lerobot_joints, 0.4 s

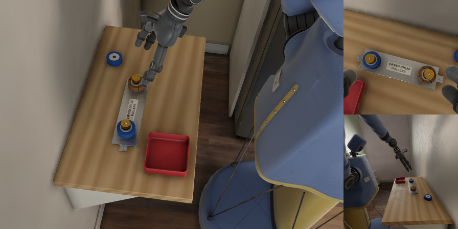R joints 153 23 -112 133 -56 19 -81, 562 15 233, 43 11 -90, 22 -98 -1, 125, tips 0 -75 176, 15 73 178, -15 73 178. Torso joints 507. Base. Camera 436 722 968, 3 -59 -81, -99 -13 6
{"j1.pos": 153.2, "j2.pos": 22.8, "j3.pos": -112.1, "j4.pos": 132.6, "j5.pos": -55.9, "j6.pos": 19.2, "j7.pos": -80.8, "grip.pos": 82, "thumb_x.pos": 0.0, "thumb_y.pos": -74.5, "thumb_z.pos": 176.5, "index_x.pos": 15.2, "index_y.pos": 73.1, "index_z.pos": 178.0, "middle_x.pos": -15.2, "middle_y.pos": 73.0, "middle_z.pos": 178.0, "t1.pos": 507.5, "forward.pos": 0.0, "left.pos": 0.0, "turn_left.pos": 0.0}

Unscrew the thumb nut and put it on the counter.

{"j1.pos": 152.1, "j2.pos": 22.8, "j3.pos": -110.8, "j4.pos": 133.2, "j5.pos": -58.8, "j6.pos": 18.0, "j7.pos": -78.7, "grip.pos": 82, "thumb_x.pos": 0.0, "thumb_y.pos": -74.9, "thumb_z.pos": 176.6, "index_x.pos": 15.2, "index_y.pos": 73.2, "index_z.pos": 178.4, "middle_x.pos": -15.2, "middle_y.pos": 73.2, "middle_z.pos": 178.4, "t1.pos": 507.7, "forward.pos": 0.0, "left.pos": 0.0, "turn_left.pos": 0.0}
